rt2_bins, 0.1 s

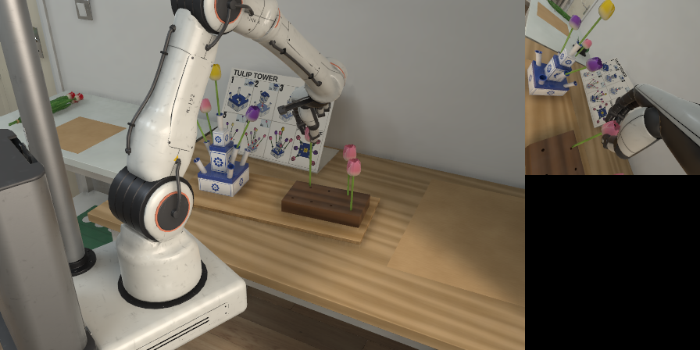R 665 250 234, 30 12 -95, 34 91 22, 25, tips 22 43 176, 33 88 177, 9 91 178, -14 58 84, -30 58 76. Base. Camera -253 -751 850, 52 70 -49, 79 -61 -2

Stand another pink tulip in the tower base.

0 129 136 142 131 133 134 236 128 129 128 128 128 128 128 128 128 128 128 128 128 128 127 128 128 128
